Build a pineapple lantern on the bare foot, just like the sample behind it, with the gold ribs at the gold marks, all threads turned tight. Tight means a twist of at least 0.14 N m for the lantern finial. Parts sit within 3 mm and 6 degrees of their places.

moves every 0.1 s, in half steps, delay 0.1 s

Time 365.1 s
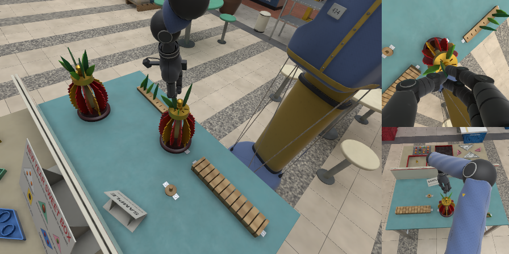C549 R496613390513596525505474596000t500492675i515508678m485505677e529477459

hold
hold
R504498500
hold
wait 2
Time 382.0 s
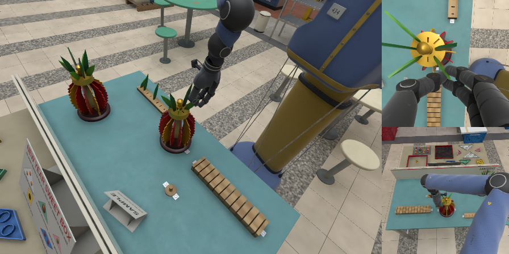C549 R521629396490599511576500565000t500492676i515508677m485505677e518489479

Ri500503500m500503500
Rt500496500i500503500m500504500
Rt500494501i500503500m500504500
Rt500493501i500504500m500504500
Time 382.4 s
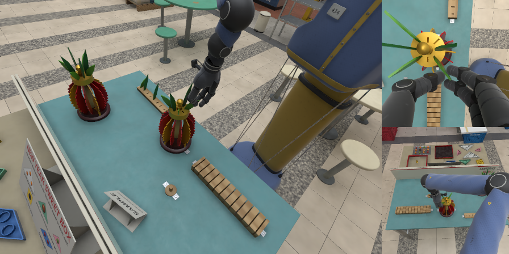C549 R521629396490599511576500565002t500486675i515512677m485509677e518489479

Rt500495501i500505500m500505500
Rt500497501i500505501m500505501
Rm500506502
Rm500505501
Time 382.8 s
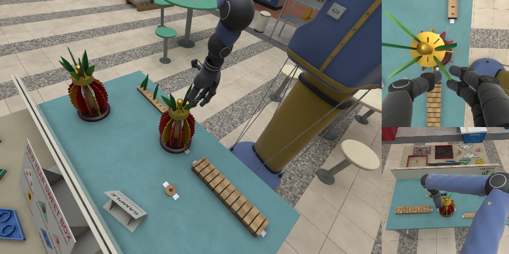C549 R521629396490599511576500565012t500481676i515517678m485514677e518489479

Rt500499500i500501500m500504501
hold
R504494498t500501500i500499500m500499500
R506474499t500504499i500497499m500497499
R506450499t500502500i500498500m500499500
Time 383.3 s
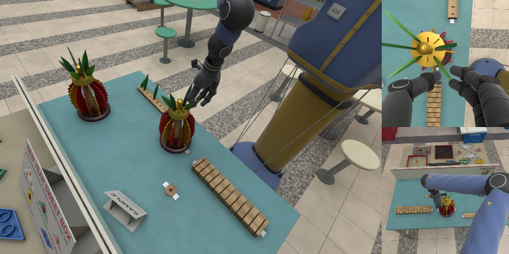C549 R521628396490599512576500565015t500481676i515518678m485518678e519488480

R506422499t500502499i500497499m500497499e512452515
R504404504500504500500t500499500i500500501m500500501e515442524
R483404530498526496500i500501500e508452555
R461418560499550492500t500499501m500501500e494478590
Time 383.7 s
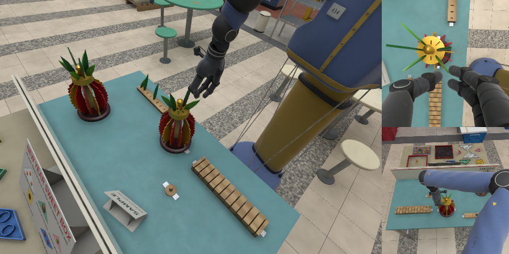C549 R522614397490599511577501564010t500483676i515516678m485516678e521479483

R440450586495572487500e483510617
R430482601494584485500e479536633
R428506609491586487500e482552643
R430518605491580491500e488558640
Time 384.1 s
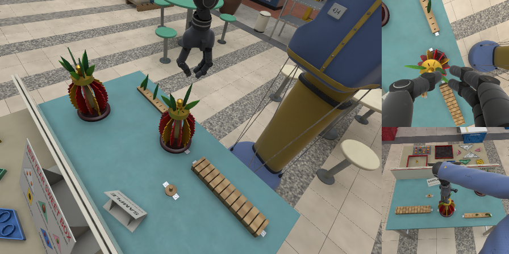C549 R511603413503600509598495521012t500482677i515517678m485516678e519478507

R439528596491570493500e496558628
R444538590491564495500
R446548587492556497500
R448556585492550497500
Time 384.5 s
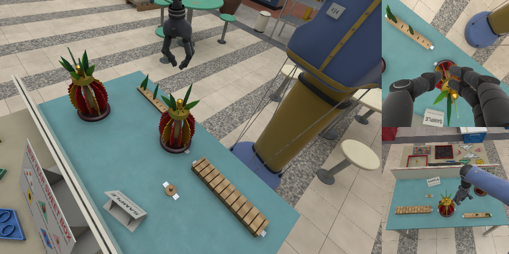C549 R495611437511599496592488463012t500482677i515517678m485516678e518494542

R449560583492550499500e515560598
R449560583492548501500e520556593
R449558581492548501500e522556587
R451560581492548501500e526556587
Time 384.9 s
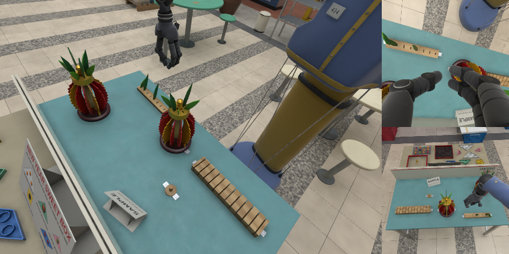C549 R483624455510599487573484434012t500482677i515517678m485516678e522505562

R453558581492546503500e529554582
R451558581491546505500e532554578
R451560581491548505500e532550572
R451560579491548505500e531544562
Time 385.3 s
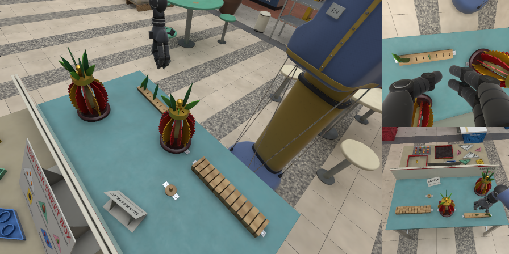C549 R472638473502598478546480414012t500482677i515517678m485516678e528516578

R449558579493548507500
R451558579493546507500
R451558575493546507500
R456562568495542508500
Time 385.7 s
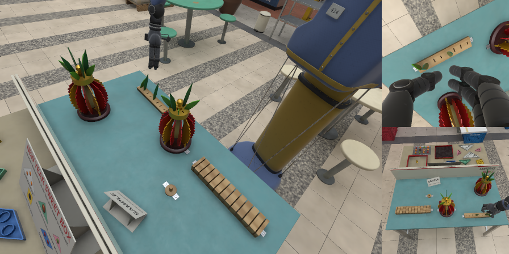C549 R461649488493597475519477405012t500482677i515517678m485516678e533522586

R470562539497526508500e503534508
R483556512497512506500e493526491
R494534497
hold
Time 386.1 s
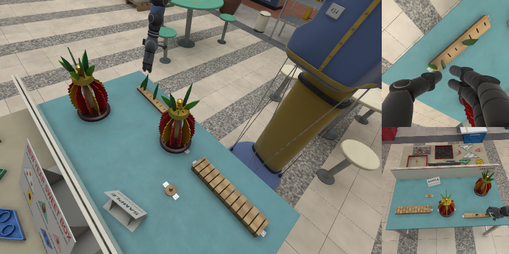C549 R454663498484596475499474403012t500482677i515517678m485516678e535529589

hold
hold
R502496498
hold
